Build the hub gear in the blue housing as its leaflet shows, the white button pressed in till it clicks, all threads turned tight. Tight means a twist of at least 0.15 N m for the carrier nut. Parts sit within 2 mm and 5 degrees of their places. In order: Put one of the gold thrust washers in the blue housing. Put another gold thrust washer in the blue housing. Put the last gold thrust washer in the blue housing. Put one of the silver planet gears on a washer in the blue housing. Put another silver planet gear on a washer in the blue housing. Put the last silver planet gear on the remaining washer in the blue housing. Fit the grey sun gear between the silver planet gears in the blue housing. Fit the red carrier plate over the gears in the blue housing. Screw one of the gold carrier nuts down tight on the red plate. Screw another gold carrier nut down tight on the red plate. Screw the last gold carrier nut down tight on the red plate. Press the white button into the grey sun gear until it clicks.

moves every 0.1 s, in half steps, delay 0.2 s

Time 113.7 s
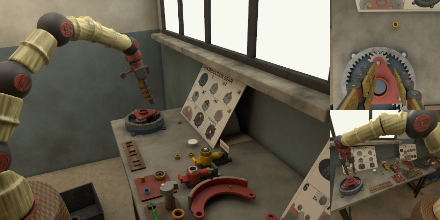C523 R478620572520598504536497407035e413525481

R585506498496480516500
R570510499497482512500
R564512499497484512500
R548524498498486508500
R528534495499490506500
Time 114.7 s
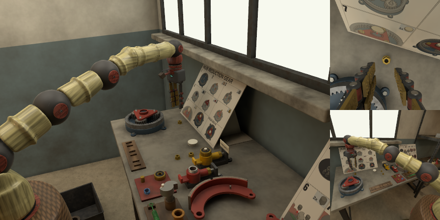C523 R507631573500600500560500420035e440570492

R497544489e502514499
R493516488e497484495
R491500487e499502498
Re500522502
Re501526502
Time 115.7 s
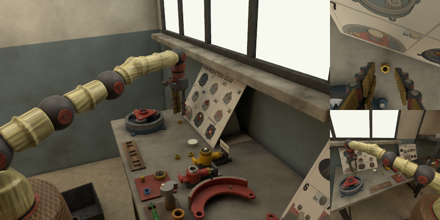C523 R509639574499600500562500421035e441575493

R484542482
R491538487502502499500
R494536492500502500500
R497530495
hold
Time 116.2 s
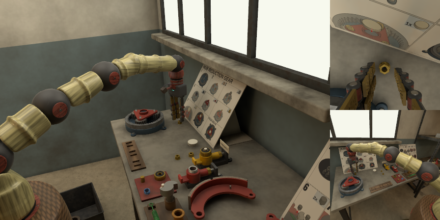C523 R506649572500600500561500421035e439566491

R498500493
hold
R497496495500500498474
hold
hold
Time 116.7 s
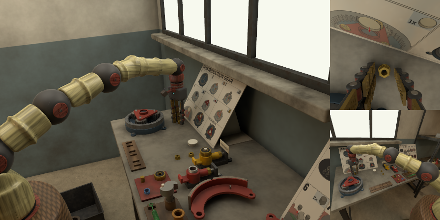C523 R507651572500600500561500420035e439567491

hold
R498496493
hold
hold
hold
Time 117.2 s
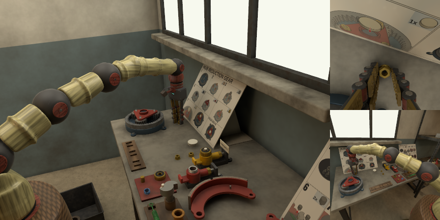C523 R506651572501600500561500420019e439566491

hold
hold
hold
hold
hold
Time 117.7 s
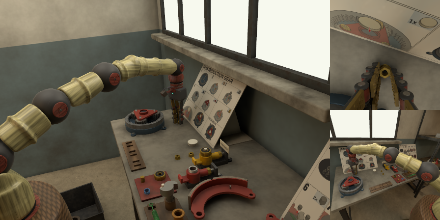C523 R506651572501600500561500420018e439566491

hold
R495494495
hold
hold
R498496493
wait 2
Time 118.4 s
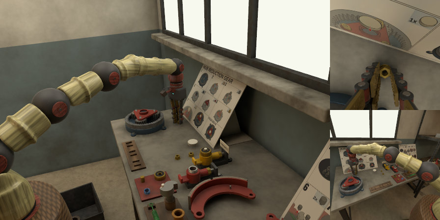C523 R506651572501600500561500420018e439566491

R497472495
R497448495500496500500
R497434497502480500500
R497442495500460502500
R497448495500436502500
R497450495500418500500
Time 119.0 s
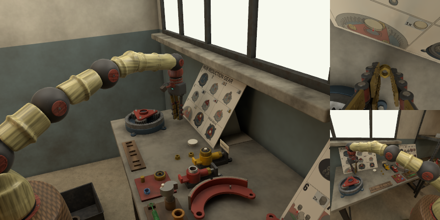C523 R506642572500600501567500426018e438562490

R493448494502406500500
R489446495500402500500
R483448496500400500500
R478452499500400500500
R469456501500400502500
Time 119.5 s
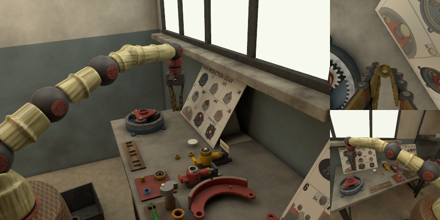C523 R505630572500600500600500492018e437559490

R463460501500400502500
R456470503501400502500
R454476503502402500500
R450484504502402500500
R448490503502400500500
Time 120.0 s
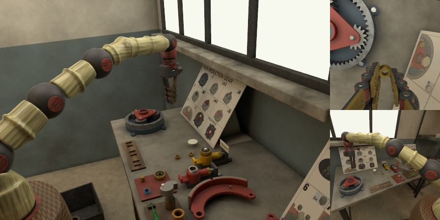C523 R497621574500600500571500571018e432549489

R449494506501400502500
R449498506501400502500
R451504506502400500500
R453508505502402500500
R460516502502408500500
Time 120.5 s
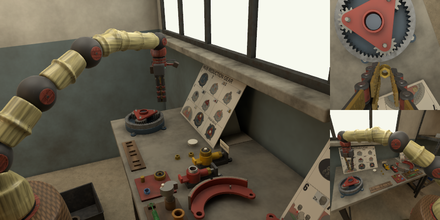C523 R484620576499600501492499600018e424540488

R468526502502418500500
R479534501502440500500
R490536498500464500500
R497522497500484500500
R497508495
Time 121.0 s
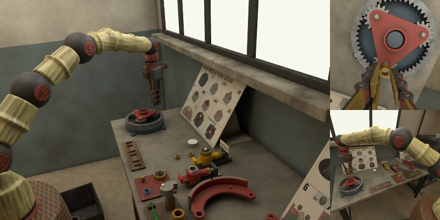C523 R477627578499600501431499573018e421539489

hold
hold
hold
hold
R500496498
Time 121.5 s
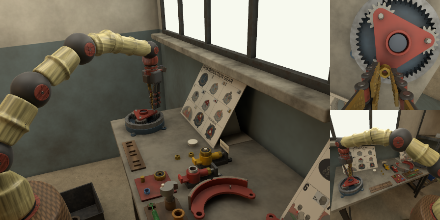C523 R476629577499600501428499570018e421539489

R502496499
hold
hold
hold
R499498496
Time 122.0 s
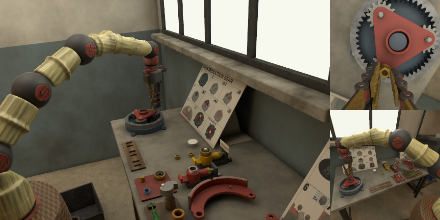C523 R477630578499600501428499570018e422540489

R497502495500500498500
R497504495
R499504498
R499502498
R499502498
R499500496
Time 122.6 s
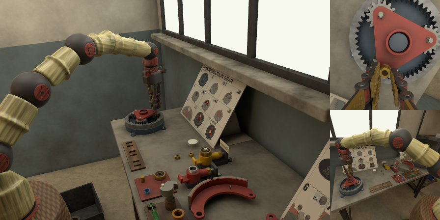C523 R476631578500600501428499570018e421540489

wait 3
R499498498
hold
hold
R499498498500550500500
R499498498500598500500
R499498498500626500500
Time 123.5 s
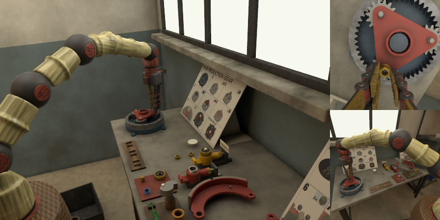C523 R476632578500600501436499577018e421540489

R498498500500628500500
R498498501500630500500
R497498503500630500500
R497498503500630500500
R499498506502630500500
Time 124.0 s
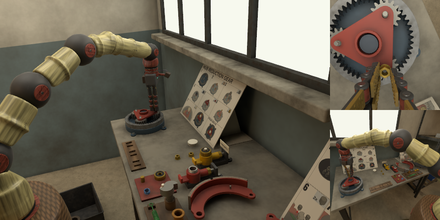C523 R477632576500600500539500592018e421540489

R498498508502630499500
R500498508502630499500
R501498511502630499500
R503498511504630499500
R503498511505630497500
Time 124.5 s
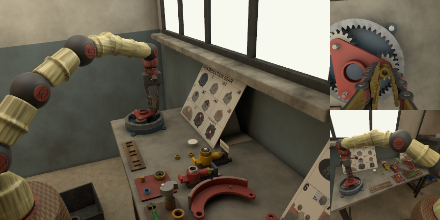C523 R476632576499600499600501506018e422541490

R505498512505630497500
R507498512503630495500
R510498511503630495500
R510498509503630495500
R511498507505630495500
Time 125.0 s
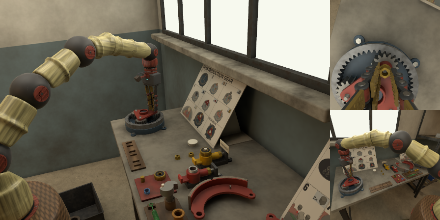C523 R475632576498600499549500413018e422542491

R511498507503630495500
R511498505501630494500
R512498503501630494500
R512498501501630494500
R511498499501630496500
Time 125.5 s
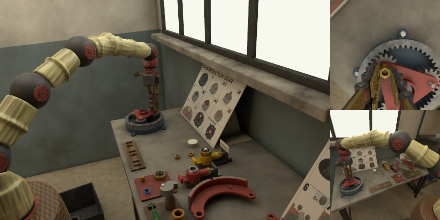C523 R475632577498600500443499418018e422542490

R511498499501630496500
R509498498499630496500
R507498496499622498510
R505498495499586498509
R505498495500546498500
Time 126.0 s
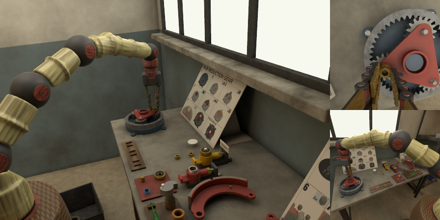C523 R476632578499600501401499513018e422541490

hold
hold
hold
hold
R499496496
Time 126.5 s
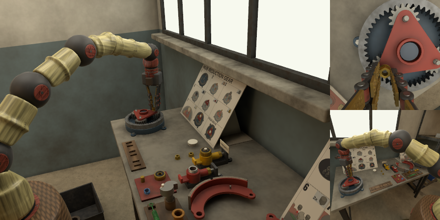C523 R476632578499600501406499533023e422541489

hold
hold
hold
hold
hold
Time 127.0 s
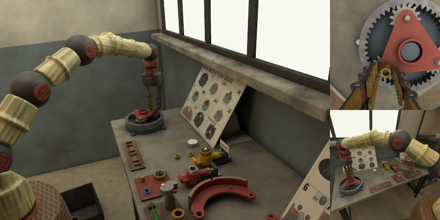C523 R476632578499600501405499533027e421540489

R499492496500454498500
R497488495500406498500
R495486495500378498500
R495488495500376500500
R497490495500376500500
R497494495500376500500
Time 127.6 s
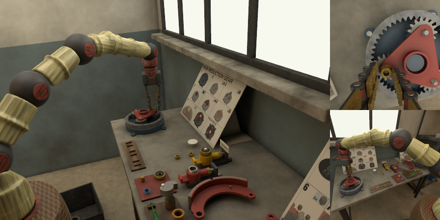C523 R476631577501600501404501471027e421539489

R500494494498376500500
R500494494498376500500
R501494496500376500500
R499496496500376500500
R499496496500376500500
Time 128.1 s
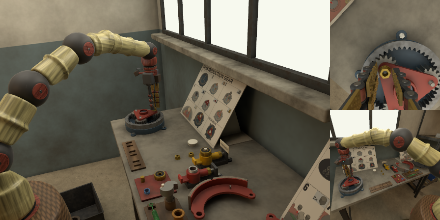C523 R476630577501600500480501402027e420538489

R499496498500376500500
R500496498500378500500
R501496496498378500500
R499496496498376500500
R499496498500376502500
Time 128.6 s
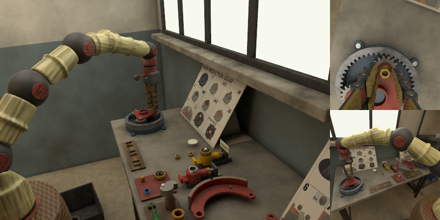C523 R476630577501600501576500435027e420538488

R499496498500376502500
R499498496500376500500
R499498496500376500500
R499496496500376500500
R500498498500376500500
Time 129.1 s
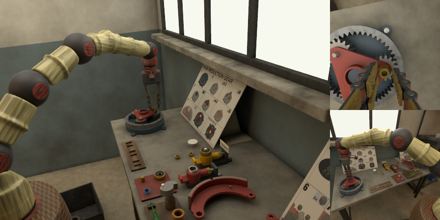C523 R476630577501600501593499536027e420538488

R499500498500376500500
R499504496500378500500
R499502496500384500482
R499500496500418500500
R499496498500458500500
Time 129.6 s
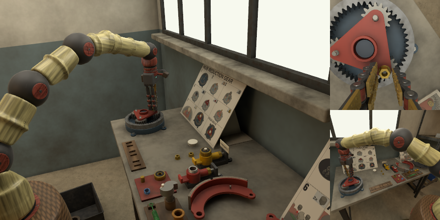C523 R476631577501600501513499599027e420539489

R499496498500486500500
hold
hold
hold
hold
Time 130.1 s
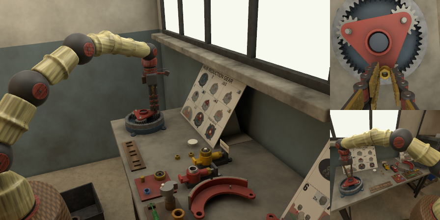C523 R476631577501600501484500599019e420539489

hold
R499498496500548500500
R499498496500596498500
R499498498500622498500
R499498498500622500500
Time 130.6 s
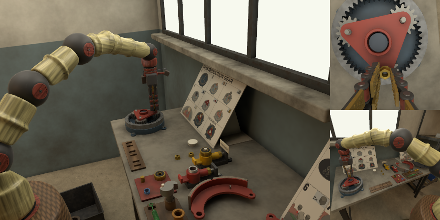C523 R476631577501600501505499600018e420539489

R500498498502624500500
R500498498502624499500
R500498498502624499500
R500498498502624499500
R500498498502624499500
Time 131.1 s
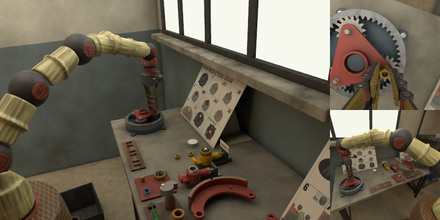C523 R476632577501600500590499544018e421539489

R500498498500624498500
R500498498500624498500
R500498498500624498500
R500498498502624499500
R500498498501624496500
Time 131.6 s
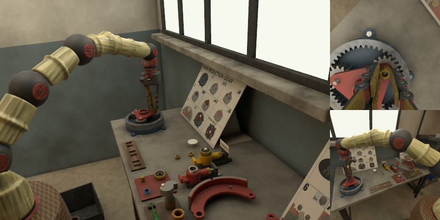C523 R475632577500600500581500442018e421540489

R500498498501624496500
R501498496500624498500
R501498496502624499500
R501498496502624499500
R501498496500624498500
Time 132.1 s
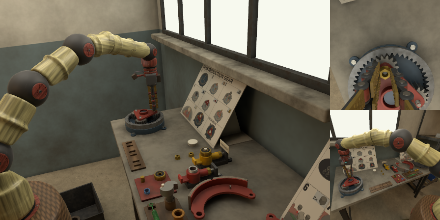C523 R475632577500600500488500401018e421539489

R501496496500624498500
R501496496500624498500
R501496496500624498500
R501496496500624498500
R501496496500616498510
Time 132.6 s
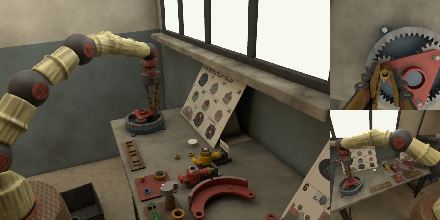C523 R476632577500600500407500463018e421540489

R501496496500582498509
R499496496500542498500
R499496496500514498500
hold
R499496498
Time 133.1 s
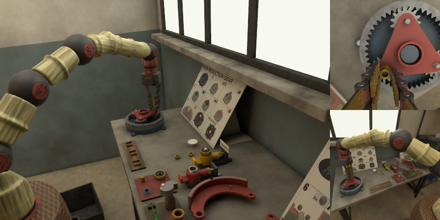C523 R476632577500600501406500533022e421539489

hold
hold
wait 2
R499492496500452500500
R499490498500404500500
R499486498500376500500
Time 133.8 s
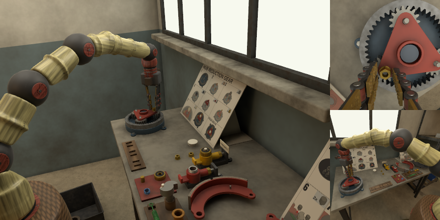C523 R476632577501600501405500532027e420539489

R499488498500376500500
R499490496500376500500
R499494496500376500500
R499496496500374500500
R500496498500374500500
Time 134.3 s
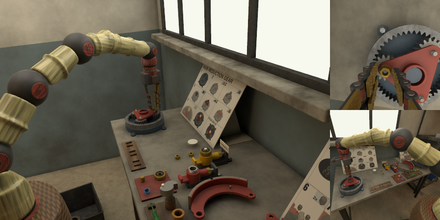C523 R476630577501600501425501434027e420538488

R500496498500374500500
R499496496498376500500
R499496496498376500500
R499496496500374500500
R499496498500374502500
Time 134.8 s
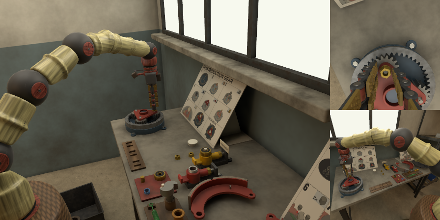C523 R476630577501600501524501403027e420538488

R499496496500374502500
R499496498500376500500
R501496496500376500500
R499496496500376500500
R499496496500374500500
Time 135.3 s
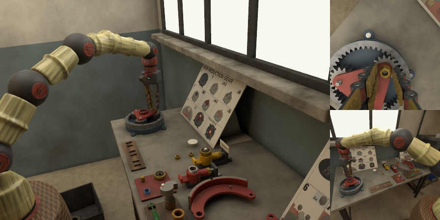C523 R476630577500600501599500487027e420539488

R499498498500374500500
R499496498500374500500
R499500498500376500500
R501500496500376500500
R499504496500374500500
